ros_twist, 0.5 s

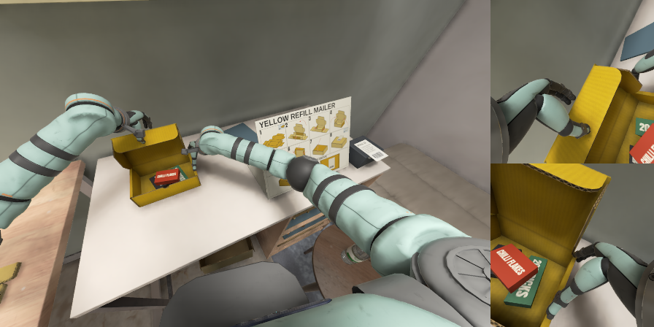R 582 99 75, -7 40 -91, 98 18 0, 81, tips 12 -16 100, 18 91 103, 4 90 105. L 596 217 218, 22 6 -97, -96 19 -21, 51, tips 12 -8 104, 18 -71 105, 4 -71 105. Base. Head -12 46. Camera 102 -17 575, 63 -14 -76, -21 -98 1

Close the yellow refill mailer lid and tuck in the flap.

right_twist: {linear: {x: 0.000, y: 0.000, z: 0.000}, angular: {x: 0.00, y: 0.00, z: 0.00}}
right_gripper: {position: 0.081}
right_thumb: {thumb_x: 0.002, thumb_y: -0.001, thumb_z: -0.001}
right_index: {index_x: 0.000, index_y: 0.002, index_z: 0.000}
right_middle: {middle_x: 0.000, middle_y: -0.002, middle_z: -0.001}
left_twist: {linear: {x: -0.072, y: -0.017, z: -0.079}, angular: {x: -0.19, y: 0.85, z: 0.01}}
left_gripper: {position: 0.050}
left_thumb: {thumb_x: 0.000, thumb_y: 0.003, thumb_z: 0.000}
left_index: {index_x: 0.000, index_y: 0.000, index_z: 0.000}
left_middle: {middle_x: 0.000, middle_y: 0.000, middle_z: 0.000}
cmd_vel: {linear: {x: 0.000, y: 0.000}, angular: {z: 0.000}}
head: {pan: 0.00, tilt: 0.00}
